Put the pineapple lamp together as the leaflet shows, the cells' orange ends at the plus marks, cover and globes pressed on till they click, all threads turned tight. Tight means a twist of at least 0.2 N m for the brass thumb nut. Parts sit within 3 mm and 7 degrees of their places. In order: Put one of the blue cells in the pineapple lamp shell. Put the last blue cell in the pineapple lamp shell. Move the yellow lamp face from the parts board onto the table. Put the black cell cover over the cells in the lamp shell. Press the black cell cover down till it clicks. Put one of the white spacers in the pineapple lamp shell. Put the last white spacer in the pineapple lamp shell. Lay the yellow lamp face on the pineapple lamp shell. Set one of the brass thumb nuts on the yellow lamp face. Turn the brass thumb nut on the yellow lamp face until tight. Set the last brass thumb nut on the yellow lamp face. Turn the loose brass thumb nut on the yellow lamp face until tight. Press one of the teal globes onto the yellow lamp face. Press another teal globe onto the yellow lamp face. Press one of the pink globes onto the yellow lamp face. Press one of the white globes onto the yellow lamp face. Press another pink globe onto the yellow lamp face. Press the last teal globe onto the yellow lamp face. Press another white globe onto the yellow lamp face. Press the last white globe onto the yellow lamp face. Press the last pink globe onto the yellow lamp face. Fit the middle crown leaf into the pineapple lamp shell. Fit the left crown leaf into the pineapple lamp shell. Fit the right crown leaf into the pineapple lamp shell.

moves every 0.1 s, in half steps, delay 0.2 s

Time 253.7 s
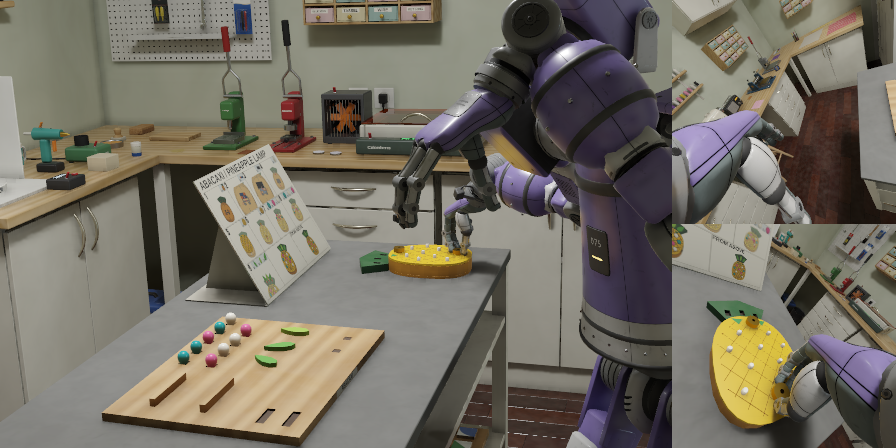C515 R562663797500600500458500591016t512531624i524562625m506562624r490542557e618619716 L528570531500600500593500537096t515512623i521394624m504394625r487393622e593573505

R497508500500530500500
R497508500500530500500t508522493
R497510500498546499500
R497508500498568499500t508521493i497490496m500495498
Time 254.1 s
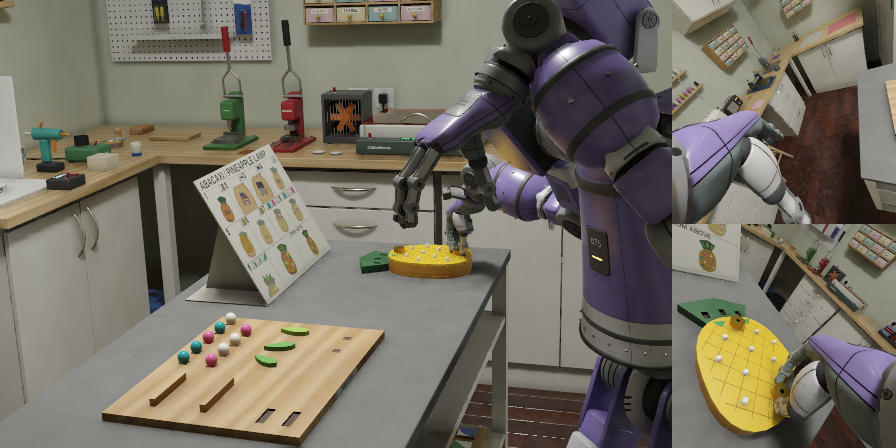C515 R562663797500600501478499598016t512531624i525562625m506562624r490543556e614622714 L528570531500600500593500537096t515512623i521394624m504394625r487393622e593573505

R497508500500582500500
R497508500500586500500
R496508502500586500500t507523492i498488496m500494498
R496508502500586500500t507525491i498486495m500493497
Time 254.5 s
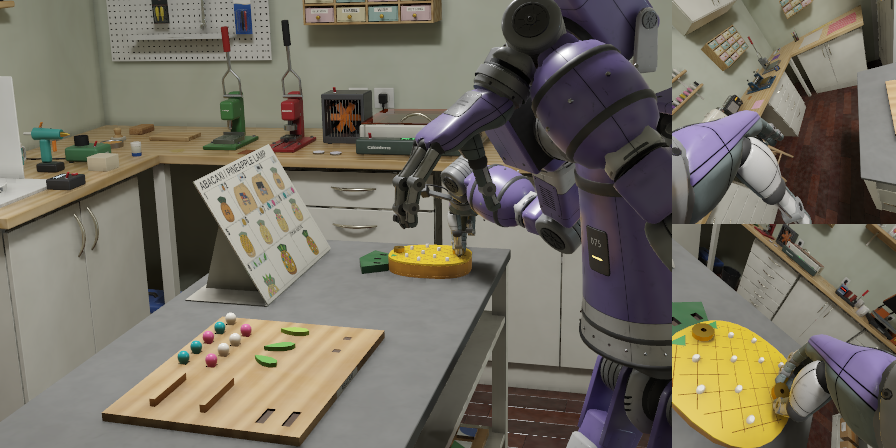C515 R562663797500600500518500598016t513531624i523563625m506562624r490543556e604627714 L528570531500600500593500537096t515512623i521394624m504394625r487393622e593573505

R496508502498586499500t507526490m500492497
R496508502498588499500
R498508503500586497500
R498508503501584498500
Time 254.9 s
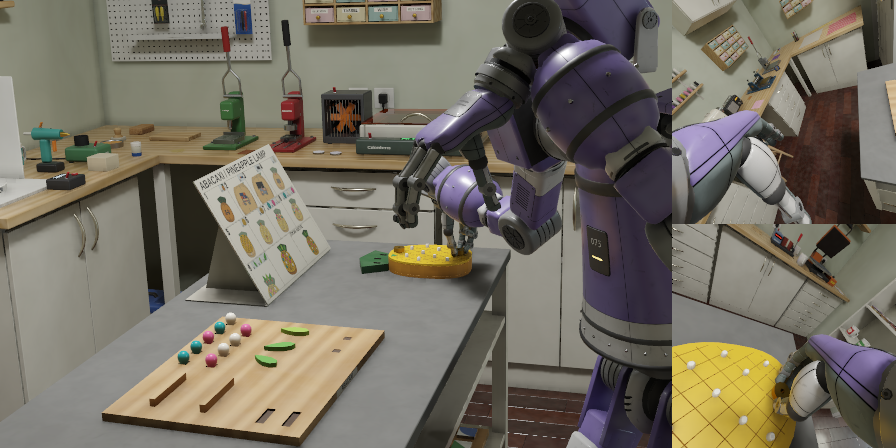C515 R562663797499600500576500565016t513531624i523563625m506562624r490543556e587628717 L528570531500600500593500537096t515512623i521394624m504394625r487393622e593573505

R498506503500584500500
R499506502500584500500
R499506502500560500500t509525491
hold
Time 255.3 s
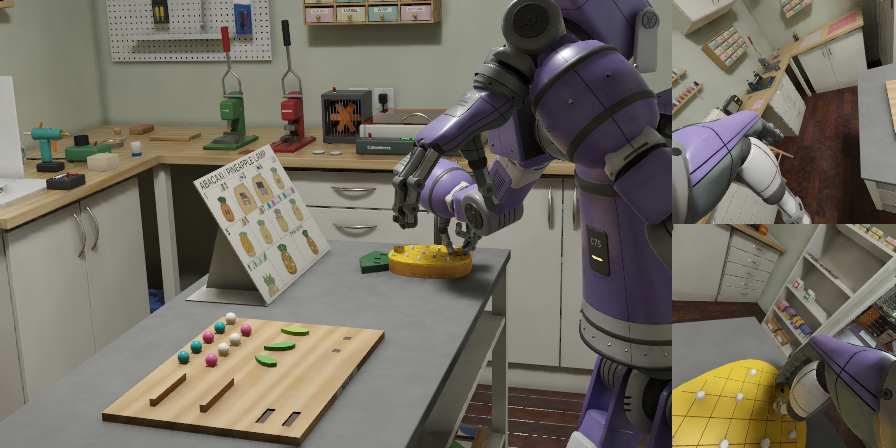C515 R562663797500600501598500519016t513532624i523563625m506562624r490543556e570621724 L528570531500600500593500537096t515512623i521394624m504394625r487393622e593573505

R499506502500506500500
hold
hold
R500504503500494500500t506520493i498487496m500493497
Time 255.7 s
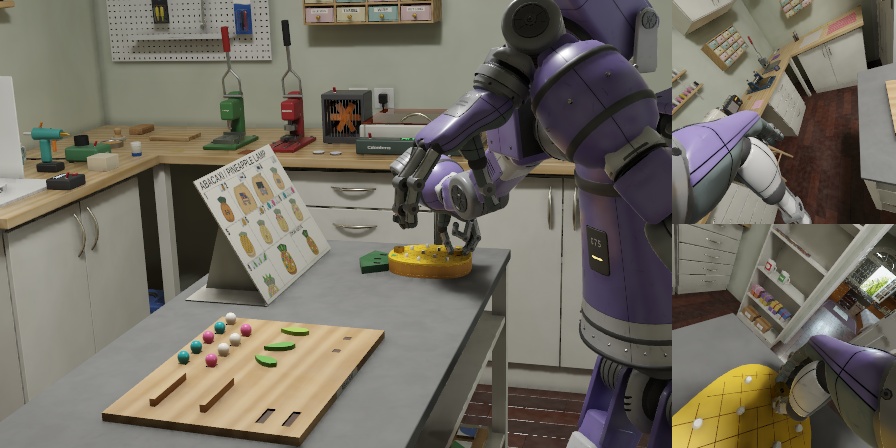C515 R562663797500600501600500492016t514532624i524564625m506562624r490543556e564614729 L528570531500600500593500537096t515512623i521394624m504394625r487393622e593573505

R500506503500482500500t503509498i499494499m500497499
R500506503500446500500t500499500i500501500m500501500e527552463
R500506503500410500500
R502506501500390500500t500499500i500501500m500502500
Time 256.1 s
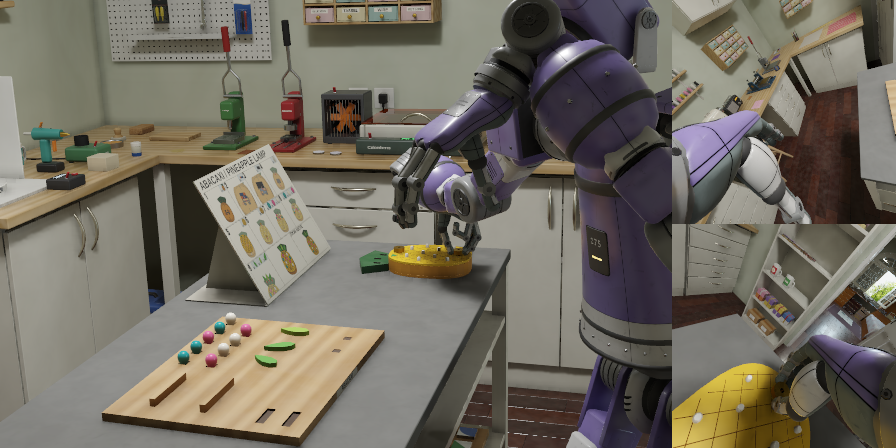C515 R562663797500600500600500502017t515531624i524565626m506563624r490543556e565615728 L528570531500600500593500537096t515512623i521394624m504394625r487393622e593573505

R500504500500382500500t500498500i500502500m500502500
R500502500498382499500t500495500i500505500m500504500
R501502498498386499500t499494500i500505500m500504500r500498505
R503502500500384500500t499494500i500505500r500499505e615500476
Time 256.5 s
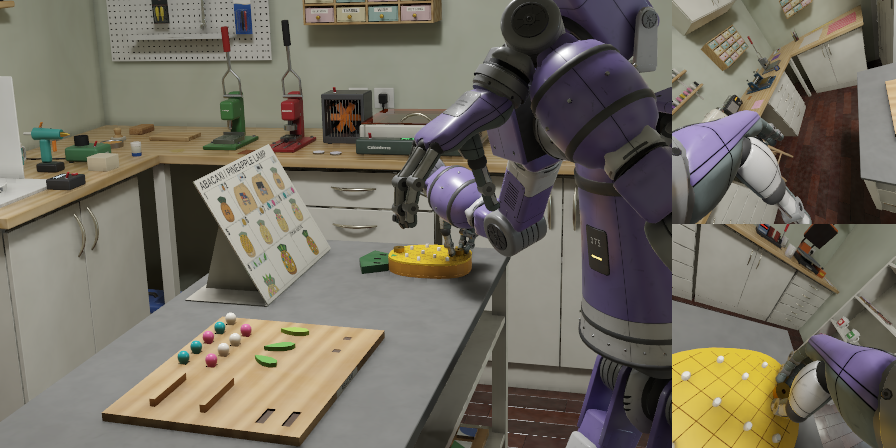C515 R561663797500600500571500571022t515529624i524566625m506566625r490543556e580629717 L528570531500600500593500537096t515512623i521394624m504394625r487393622e593573505

R503500500499386502500m500501501r500500506
R504500498499384502500r500499505
R501500498499382502500i500499500r500499505
R501498498500382503500t501504500m500499500
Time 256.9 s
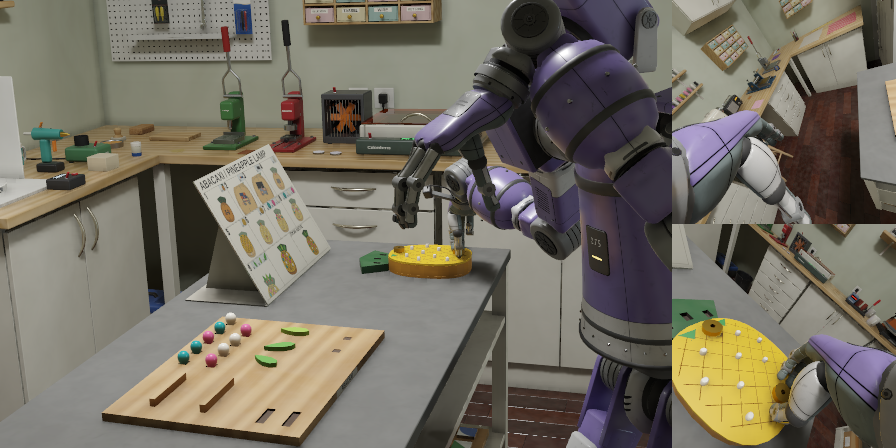C515 R562663797501600500508500600032t515523624i523572625m506569625r490542561e602629712 L528570531500600500593500537096t515512623i521394624m504394625r487393622e593573505

R503498500500386503500t501510499i500496500m500497499r500500499e542442541
R502498501499386502500t501514497i500494499m500494498r500500497
R502498501499386502500t500498500i500499500m500501500r500500501
R500496503498384503500t499494501
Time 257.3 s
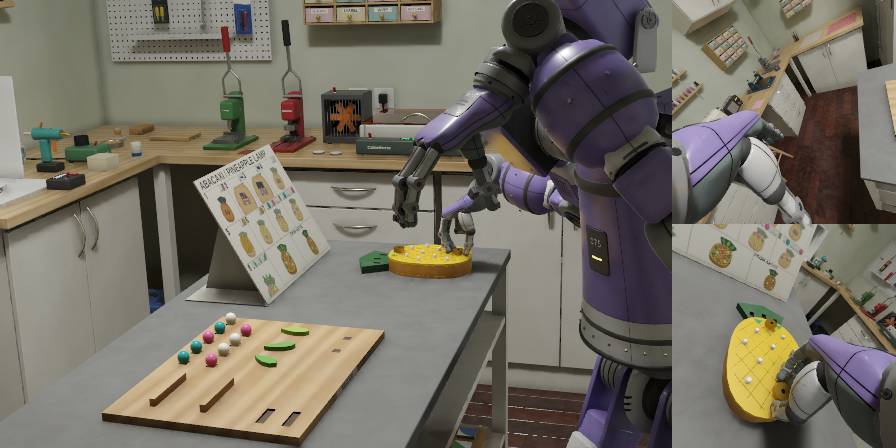C515 R562663797501600500432501573028t515526624i523570625m506568625r490541565e616619717 L528570531500600500593500537096t515512623i521394624m504394625r487393622e593573505

R499496502499390504500t499492502m501504501
R497496500500428503500t500497500
R498498499500472500500
Rt500501500m500499500
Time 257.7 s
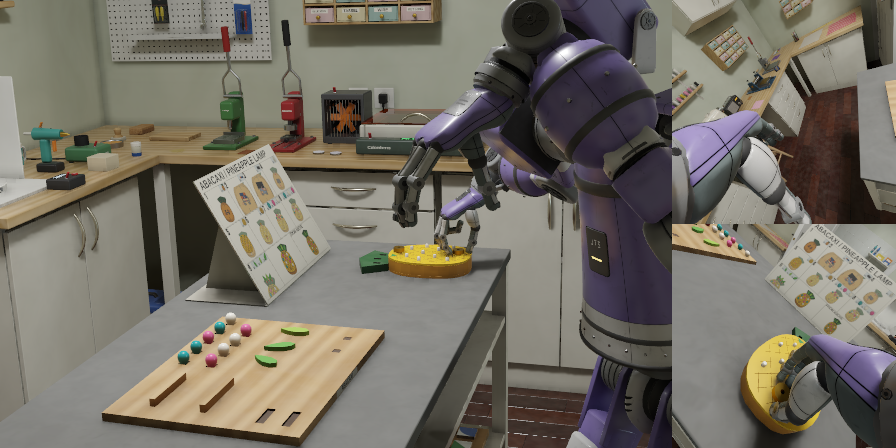C515 R562662797500600500400500495031t515523625i523569625m506570625r490541566e607607731 L528570531500600500593500537096t515512623i521394624m504394625r487393622e592573504

Rm500499500
hold
hold
hold
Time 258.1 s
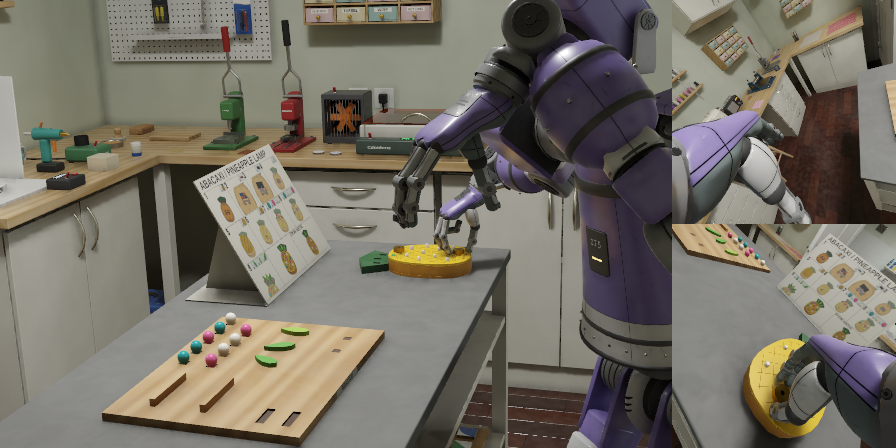C515 R562662797500600500400500490030t515524624i523569625m507569625r490541566e604604733 L528570531500600500593500537096t515512623i521394624m504394625r487393622e592573504

R502500501
hold
hold
hold
Rt500506500i500496500m500495500
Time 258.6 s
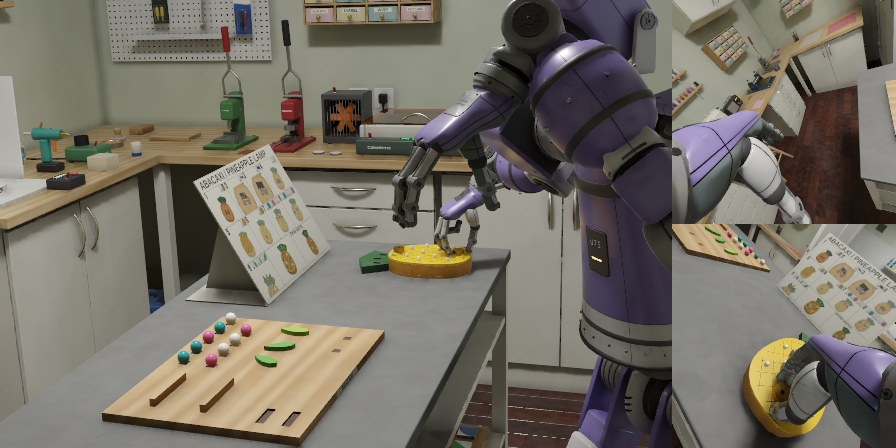C515 R562662797500600500400500490030t515524625i523569625m507569625r490541566e604604734 L528570531500600500593500537096t515512623i521394624m504394625r487393622e592573504

R497500500502498501500
R497498500t500506500i500495500m500495500
Rt500500499i500495500m500495500
Rt500500499i500495500
R499502502t501514497i500496499m499495498r500500499
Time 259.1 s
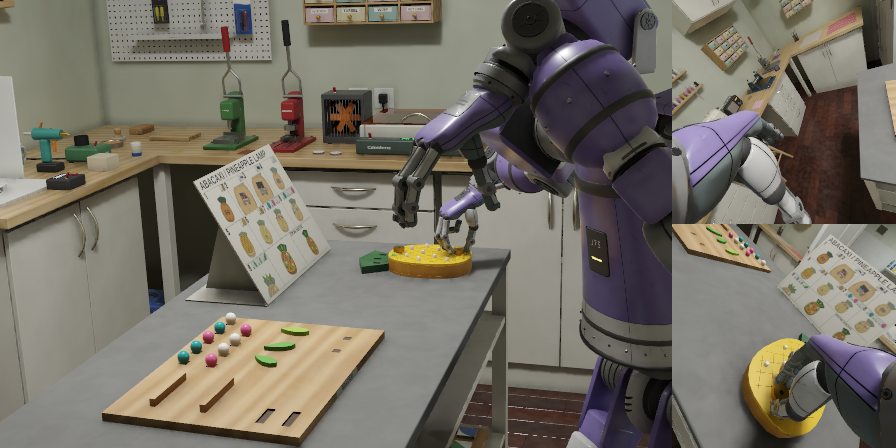C515 R562662797500600500401500489021t515528625i523564625m507564626r490541566e604604734 L528570531500600500593500537096t515512623i521394624m504394625r487393622e592573504

R502506501500518500500t502526492i499492497m499491495r500500497
R500508500500550500500t504534487i498489495m499488493
R501508498500576500500t503530488m500489494r500500497
R500508497500586500500t504529489i498488496m500489496r500500497
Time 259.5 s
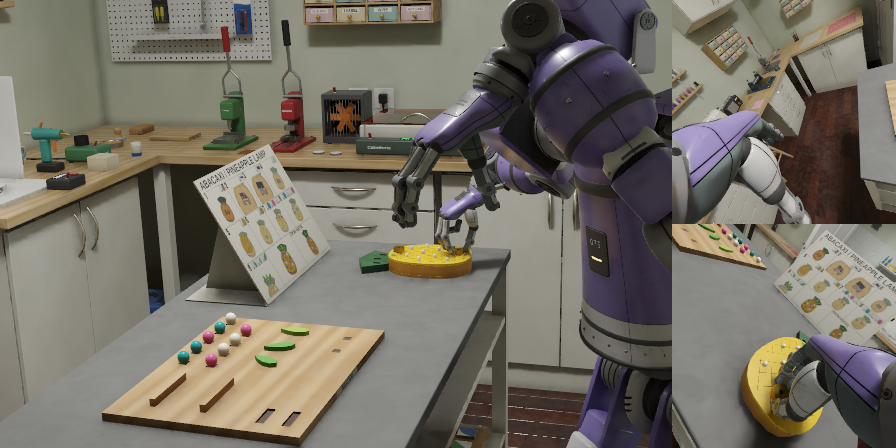C515 R562663797500600500400500498017t515530624i524562625m506561625r490541564e605605733 L528570531500600500593500537096t515512623i521394624m504394625r487393622e592573504

R498508499500586500500
R498508499499586502500m499488495r500500497
R497508498499584502500t505527490
R497508498500584500500t505525491i498489497m499489496r500501497
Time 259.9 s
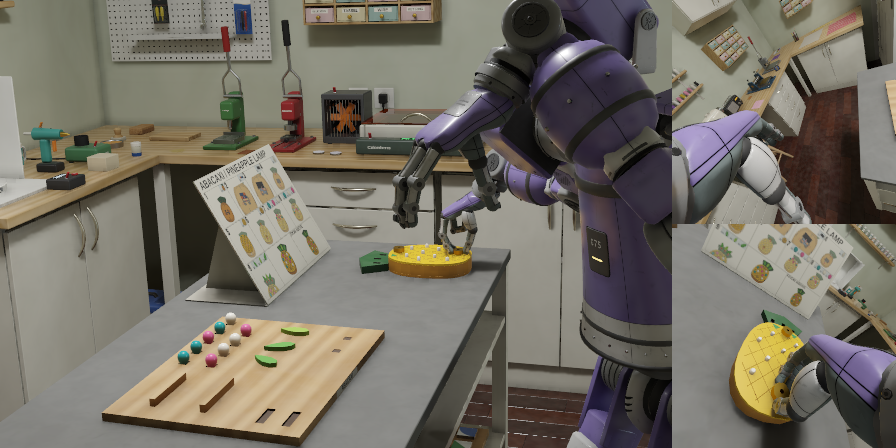C515 R562663797501600500416501554016t513530624i524562625m507561625r490541561e616612722 L528570531500600500593500537096t515512623i521394624m504394625r487393622e592573505

R498508499500584500500t506524492i498490497m499490496r500501497
R498510499500588500500t507523492i498491497
R498510499500588500500t507522493m500491496r500501498
R497508500500586500500i498492497
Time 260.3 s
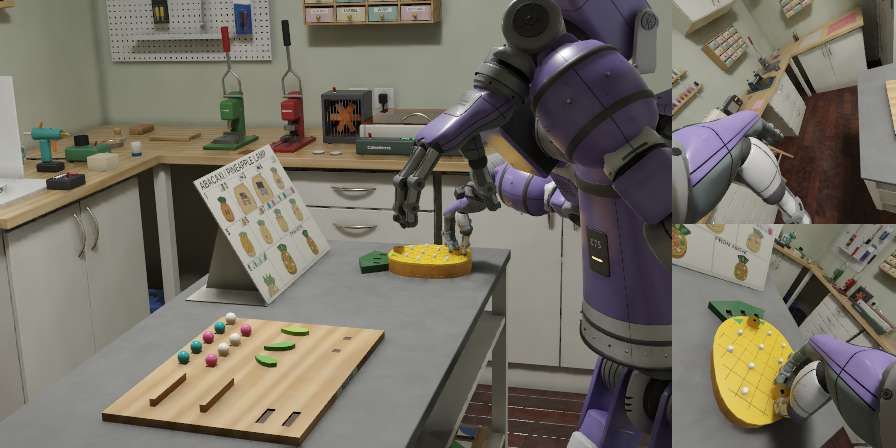C515 R562663797500600500453500588016t512530624i524562625m506562625r490542557e617619716 L528570531500600500593500537096t515512623i521394624m504394625r487393622e592573505

R497508500500588500500t508521493r500501499
R497510500500588500500t509522493r500501500
R500508500498588499500t507523493i499493498m499488496
R504508498498588499500t506525491i499493498m499486495
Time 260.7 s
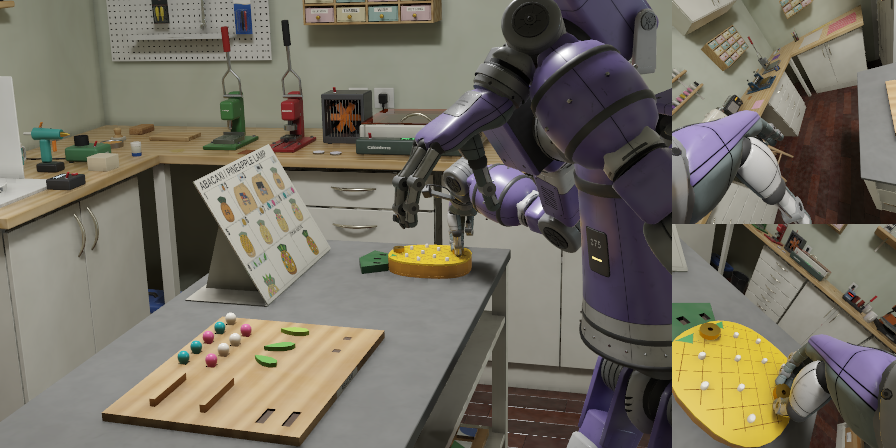C515 R561663797499600500519500598016t514531624i523560624m507564625r490543555e606626714 L528570531500600500593500537096t515512623i521394624m504394625r487393622e592573504

R504508498498590499500t507526491m498484494
R504508498498588499500t508525491i499494498
R504510498497588498500t510522493i499497499m499487496
R504510498498588499500t512521493m500488496
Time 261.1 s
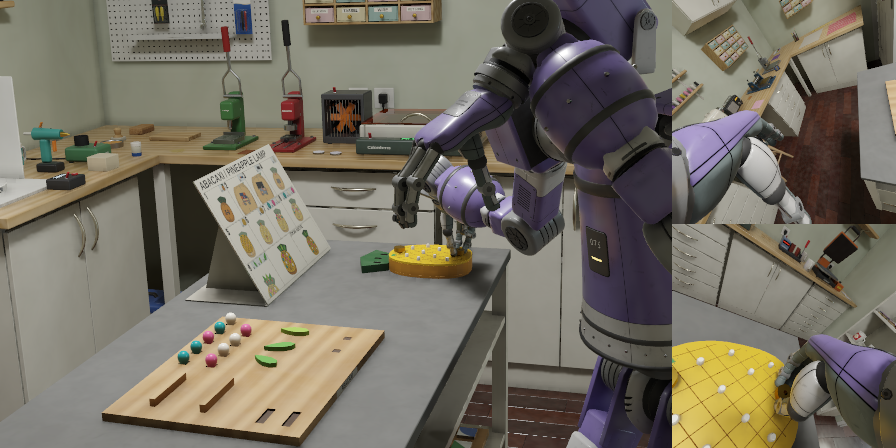C515 R561663797499600501572500570015t510531624i523558624m506565625r490543556e589628717 L528570531500600500593500537096t515512623i521394624m504394625r487393622e592573504

R502508497498590499500t502517494
R501508496497588500500t495507497
R498506493497570500500t494505498
R497506495500536500500t496504499i500498500
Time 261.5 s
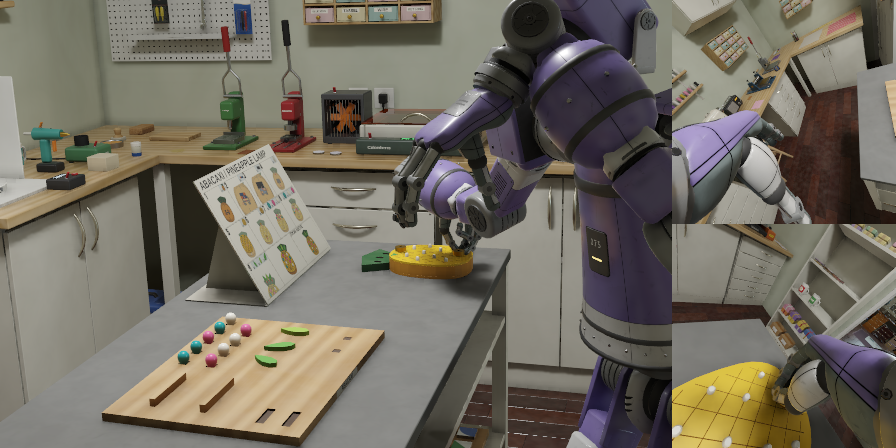C515 R562664798500600501599500516000t521545620i522556623m506559623r490543556e572621724 L528570531500600500593500537096t515512623i521394624m504394625r487393622e592573505

Rt497503499m500495499
R498506499500502500500t497502500i500499500
R498506499t497500500
Rt497498501i501501501m500497500
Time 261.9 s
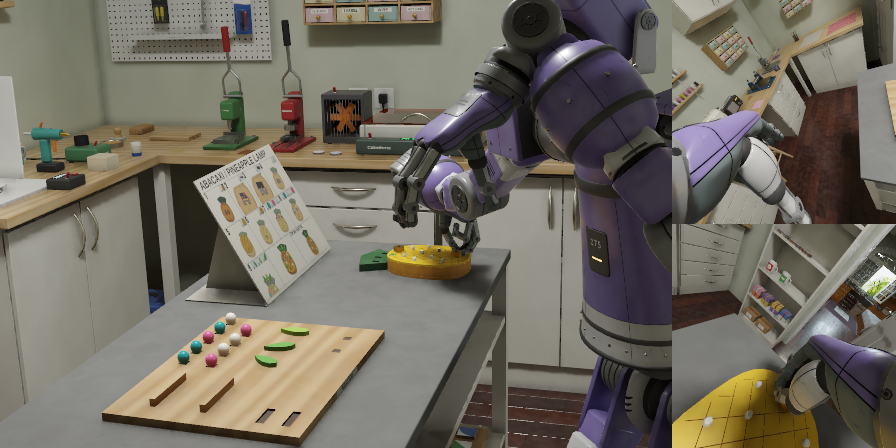C515 R562663798500600501600500493000t519545621i522556623m506559624r490543556e564614729 L528570531500600500593500537096t515512623i521394624m504394625r487393622e592573504

R498498499t497497501i501502501m500498500r500500501
R498490499t496489502i501508501m501505501r500498504
R497484498t496481503i501513501m501511501r500499505
R498478499t498480502i500514501m500513501r500497507
